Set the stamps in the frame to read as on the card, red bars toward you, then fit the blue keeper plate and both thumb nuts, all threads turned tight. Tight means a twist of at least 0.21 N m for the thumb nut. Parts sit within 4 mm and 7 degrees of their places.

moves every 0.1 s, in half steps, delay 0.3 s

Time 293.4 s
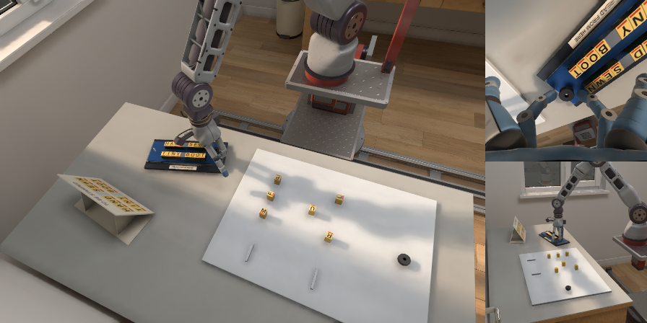C554 R463675384500600500421500561126t518400630i518603628m482525647r482476647e511542423

R519498503498378498500
R517500507498386498500
R511500506500426500500
hold
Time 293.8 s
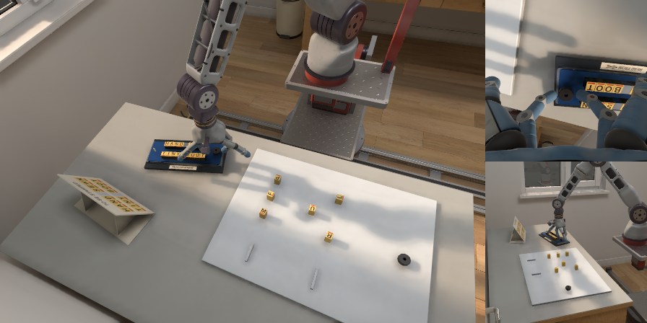C554 R467675383500600500403500478126t518400630i518603628m482525647r482476647e513541423

R500500500500496500500
R500500500
hold
R502500500500492500500
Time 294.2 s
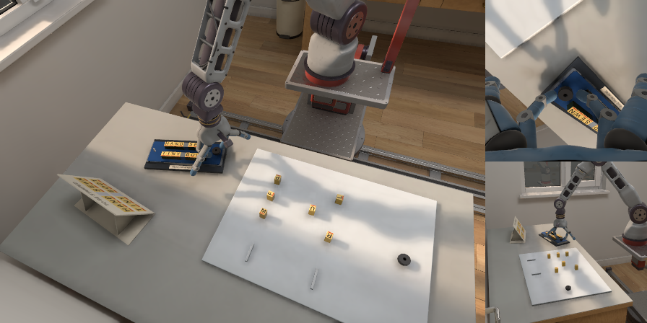C554 R469675384500600500421500438126t518400630i518603628m482525647r482476647e514540423

R505500505500450498500
R510500513500406498500
R509500517500384500500
R507500519500378500500
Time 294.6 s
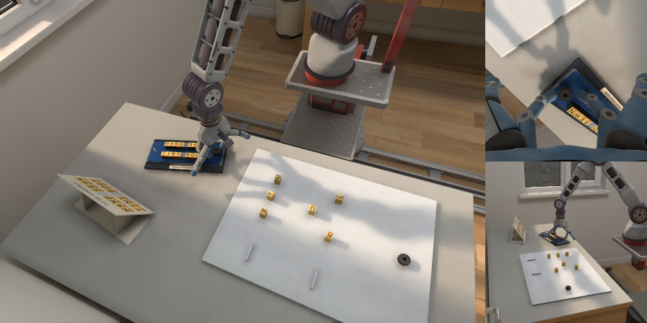C554 R469675384500600500425500434126t518400630i518603628m482525647r482476647e514540423

R503500520500376498500
R499500520500376498500
R493500517500378500500
R488500516500378500500
